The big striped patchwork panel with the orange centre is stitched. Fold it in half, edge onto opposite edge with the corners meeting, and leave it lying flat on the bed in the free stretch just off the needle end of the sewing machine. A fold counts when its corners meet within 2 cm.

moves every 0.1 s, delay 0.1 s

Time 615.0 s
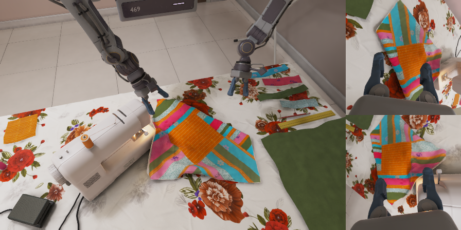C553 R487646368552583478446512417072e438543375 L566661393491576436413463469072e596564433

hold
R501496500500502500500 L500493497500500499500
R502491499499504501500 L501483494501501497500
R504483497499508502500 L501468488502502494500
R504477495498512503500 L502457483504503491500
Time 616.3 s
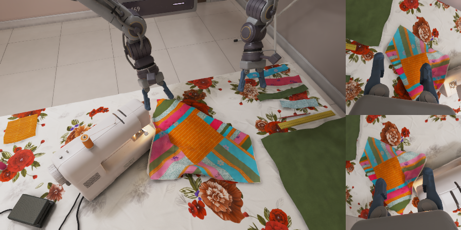C553 R488631356528584454414501449072e431544374 L569632374513584447403498474072e569528423

L500498496
hold
hold
L500500500
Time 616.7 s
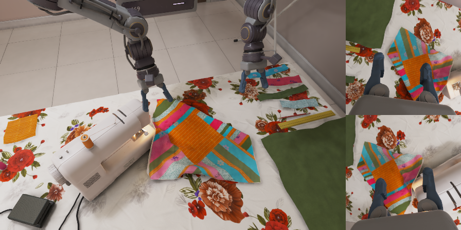C553 R488631355526584453412500452072e430548372 L569631373514584447403500474072e567527422

B500501498
B498504494
B497507487
R500500501 B495511479
B494516472
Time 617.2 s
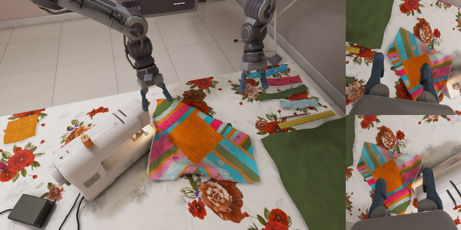C553 R487631356525584452411500454072e429548376 L569631372513584447403500477072e568527421

B492520466
B491523459
B490526453
B489530447
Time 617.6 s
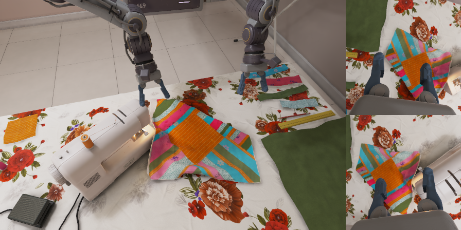C553 R484631362520584450407500463072e428548388 L567631369507584446401500487072e571527417

B488533442
B486536436
B486539431
B485542427
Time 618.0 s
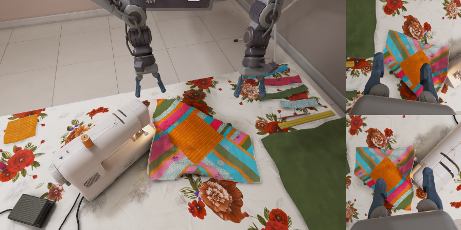C553 R480631369513584447403500477072e429548402 L563631364499584446400500502072e575527412

B485544423
B484546420
B483548417
B483549414
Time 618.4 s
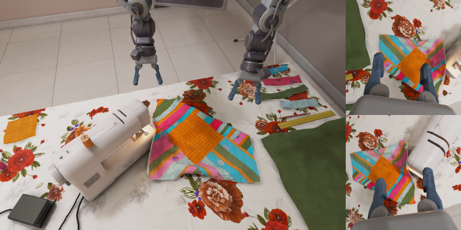C553 R477631382501584446400500499072e434548424 L557631359488584447403500523072e579527403

B483550412
B483551411
B483551410
B483551410
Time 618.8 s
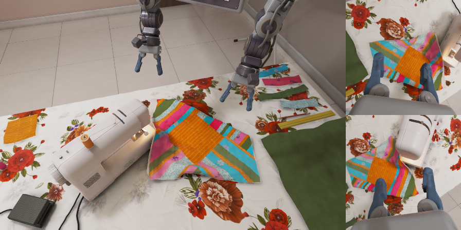C553 R477631399486584448404500527072e449548454 L547631354473584453413500549072e580527389

B483551410
B482551411
B482550413
B483549415
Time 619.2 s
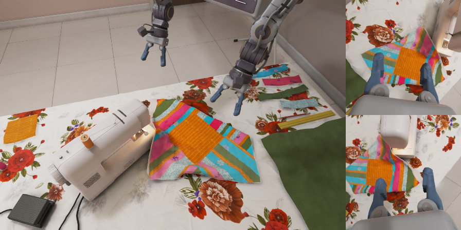C553 R480631411475584452412500547072e463548470 L539631353463584460426500567072e579527381

B484547417
B485546420
B485543424
B485541428
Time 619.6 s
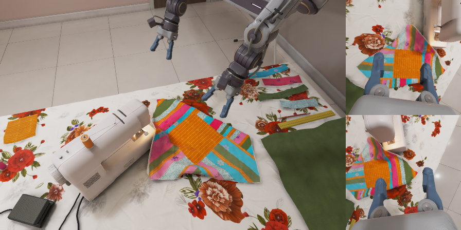C553 R488631425463584460428500569072e489548487 L529631353454584471447500584072e575527368

B486538432
B487536437
B488533442
B489529448
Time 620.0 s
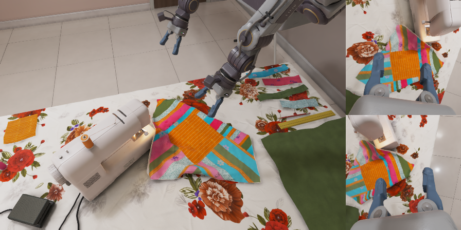C553 R495631434456584468442500581072e508548494 L522631355450584480464500593072e570527362

B490526454
B491522461
B492519467
B494515473
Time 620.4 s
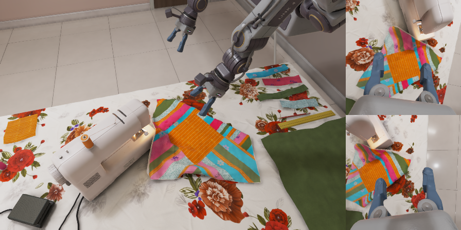C553 R501631438452584474453500588072e520548496 L518631357447584487476500597072e567527358

B496511480
B497506488
B499502495
hold
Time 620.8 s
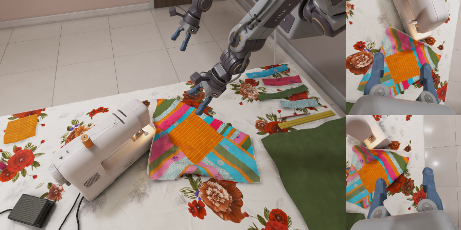C553 R504631440451584477457500590072e525548497 L516631358447584489481500598072e565527356

hold
hold
hold
hold
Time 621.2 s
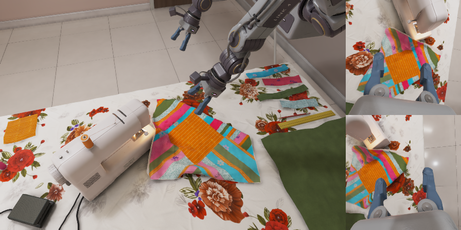C553 R503631440451584477457500590072e524548497 L516631358447584489481500598072e565527357

hold
R500501500 L500501500
R500505500e500505500 L500505500e500505500
R500511500e500511500 L500511500e500511500
R500519500e500519500 L500519500e500519500
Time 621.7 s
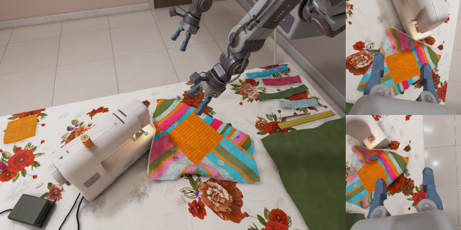C553 R503633440451584477457500590072e524549497 L516633358447584489481500598072e565529356

R500525500e500525500 L500525500e499525500
R500531500e499530499 L500531500e497530499
R500532500e499530499 L500531500e497530499
R500530500e499528499 L500529500e498529499
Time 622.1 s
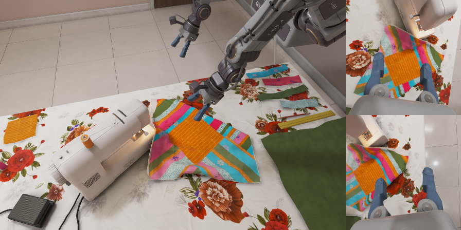C553 R503643440451584477457500590072e524558497 L516643358447584489481500598072e564538356

R500527500e500526500 L500527500e499527500
R500526500e500526500 L500526500e500526500
R500524500e500525501 L500525500e501525500
R500525500e500525501 L500525500e501525500
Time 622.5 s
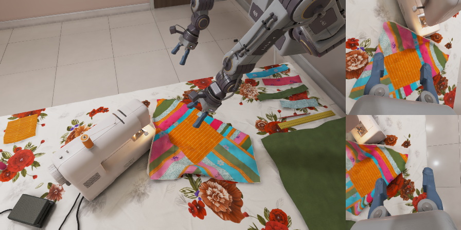C553 R503652440451584477457500590072e524568497 L516652358447584489481500598072e564547356

R500525500e500525500 L500526500e500526500
R500526500e500526500 L500526500e500526500
R500526500e500526500 L500526500e500526500
R500525500e500525501 L500525500e501525500
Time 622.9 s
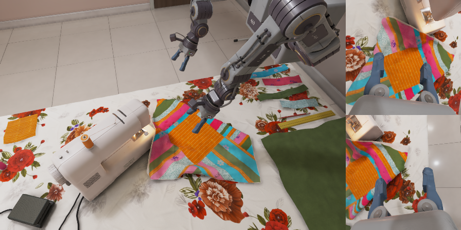C553 R503660440451584477457500590072e524574497 L516660358447584489481500598072e564554356

R500525500e500525501 L500525500e501525500
R500525500e500525500 L500525500e501525500
R500525500e500526500 L500525500e500525500
R500524500e500524500 L500524500e501524501
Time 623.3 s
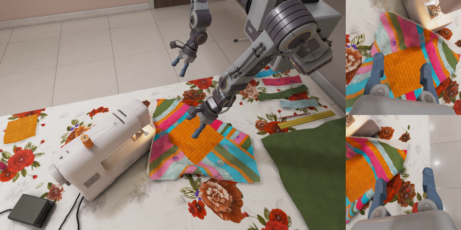C553 R503669440451584477457500590072e524585497 L516669358447584489481500598072e564565356

R500520500e501522501 L500520500e503521501
R500514500e502516502 L500514500e504516501
R500507500
hold
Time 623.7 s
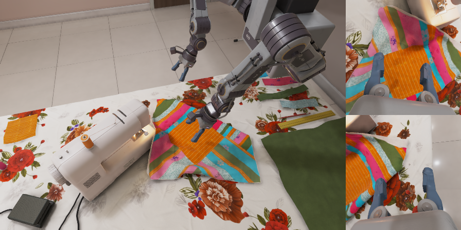C553 R503675440451584477457500590072e524591497 L516675358447584489481500598072e565571356

L500501500
hold
hold
hold
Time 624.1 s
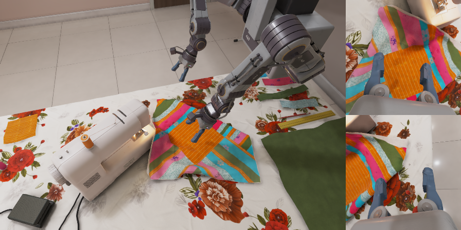C553 R503675440451584477457500590072e524591497 L516675358447584489481500598072e565571356

R496501496500503500500e496513500 L493501492
R491502491500506501500e491531500 L485502484500499501500
R484502484500510502500e489544495 L475502473500498501500
R480502480499512502489e490548487 L468501465500497502489
R478501478499512502500e494536479 L464500459
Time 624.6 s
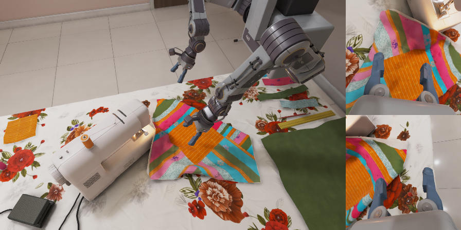C553 R500675437449584480464500593072e521603495 L511676352446584489479500598072e564574354

R478500477500511502474e498522473 L462499457499498502474
R479500477500509502500e500510470 L464499458499498502500
R480502478500508502477e502507472 L466501462499498502476
R482507482499509501500 L470507468500498502500e492525487
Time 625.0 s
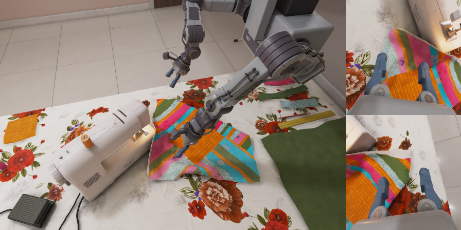C553 R493676429445583487476500597052e521609486 L498676338445583487477500597053e562580350

R482514486499510501500 L474514475500497501500e491529487
R483524490500513501500 L477524483500496501500e491535487
R484532494500515501500 L481531489500494500500e489539490
R486536497500516501500e508529475 L485537495500494501500e490543491
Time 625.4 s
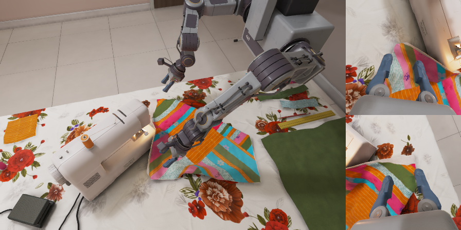C553 R486681424444582494489500599042e522615477 L489681330445582485474500596042e558592346

R487536500500515501500e509530478 L489537500500493501500e492541493
R490533502500514501500e509527481 L492534503500494501500e493537496
R492529502500512501500e509523484 L494529504500494500500e494531499
R494523501500510501500e508519488 L496523503500495500500
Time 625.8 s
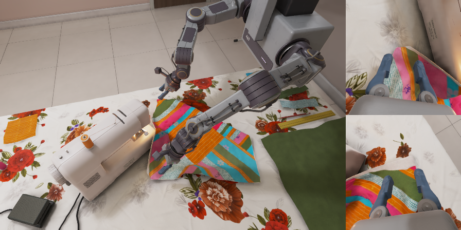C553 R482693424443582504507500600042e525624470 L485693329446582481466500594042e556605344

R495517501500507501500e507516491 L497518502
R497510501500504500500 L499511502
R498505501500502500500 L500505502500499500500
L500501501
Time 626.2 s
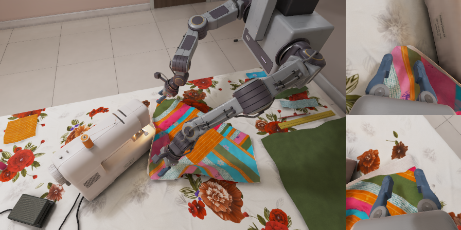C553 R481699425444582509515500599042e527628468 L484699330447582479463500593042e555609345

hold
hold
hold
R499501500 L499502500
R497503500 L497504499
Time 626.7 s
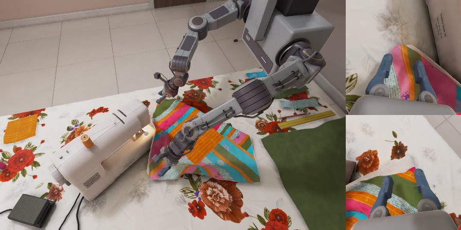C553 R481699425443582509516500599042e527628467 L484699330447582479462500593042e554609345

R496505500500499500500 L496505499500499500500
R495506500 L496506499
R496506500e501507502 L496506499e499509501
R496506500499499500500 L496506500499499500500e499509500
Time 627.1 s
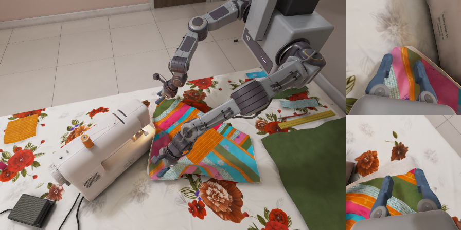C553 R479701425443582509515500599042e528629467 L482701330447582478462500592042e554612346

R496506500 L496506499
R495506500 L496505499
R495506500500499500500 L496506499500499500500
R496506499 L496506499
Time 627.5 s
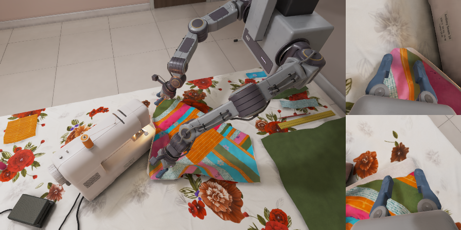C553 R477703425443582508514500599042e528631467 L481703329447582477461500592042e553615347

R496505499 L497506499
R496505500500499501500 L497506499500499500500
R496506501 L498506499e501510500
R498507501 L498506500
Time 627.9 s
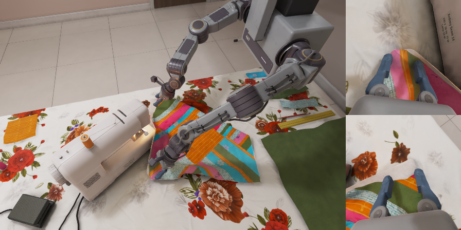C553 R476705425443582507513500599042e528632467 L480705329448582477460500591042e552618348

R499507500 L500507500
R500507499 L500507500
R500507500 L500507500
R500507500 L500507500
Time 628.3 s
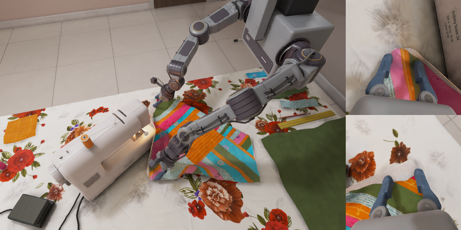C553 R476707425443582507513500599042e529633466 L480707329448582476459500591042e553621348

R500507500 L500508500
R500507500e502507501 L500507500
R500507500e502508502 L500507500
R500500500e500500500 L500500500
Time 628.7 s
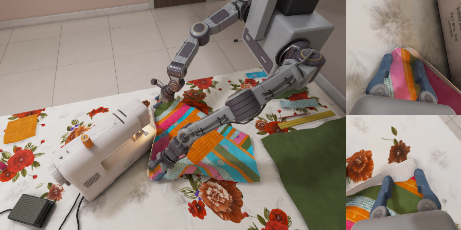C553 R476709425443581507513500599042e530635466 L480709329447582476459500591042e553623349

hold
hold
hold
hold
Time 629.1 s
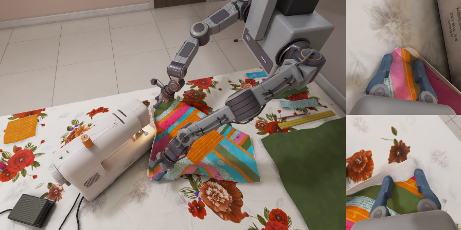C553 R476709425443582507513500599042e530634466 L480709329448582477459500591042e553622349

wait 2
R500501500 L500501500
R501502500 L500503500
L500504500
R500503500500500500490 L500504500500500500490
R500503499 L500504501
R500502498500500499490 L500504502500500500490
R500503497500500499490 L500503504500500500490
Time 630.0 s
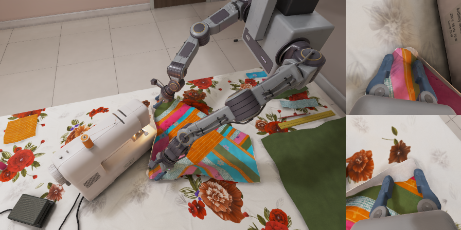C553 R475709424443582507513500599035e530635465 L479709329447582476459500591033e552623349

R501503497500500499490 L500503505500500500490
R501502496500500500490 L499503506500500500490
R500502495500500500490 L499503506500500499490
R500502495500500500490 L499503506500500499490
